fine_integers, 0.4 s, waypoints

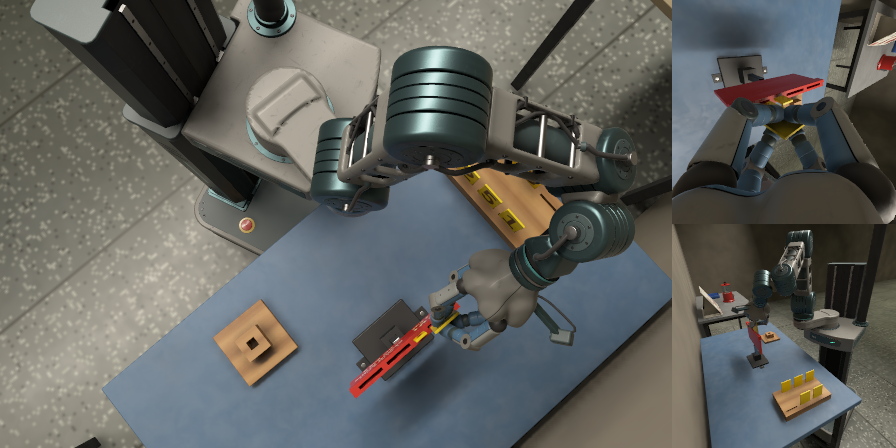R 431 -203 279, -27 -59 -76, -86 -21 46, 4, tips 0 -11 156, 12 0 155, 0 11 156, -12 0 156. Base. Camera 283 -247 1090, -7 12 -99, 90 44 -1
43133,-20277,27937,20164,-13832,1580,359,0,-1133,15589,1151,0,15503,0,1125,15562,-1168,0,15570,0,0,0

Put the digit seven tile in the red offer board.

43012,-20348,27244,20174,-13865,1529,0,0,750,14399,-1249,-200,13803,0,-1453,13816,1632,-200,13570,30,-1,-4
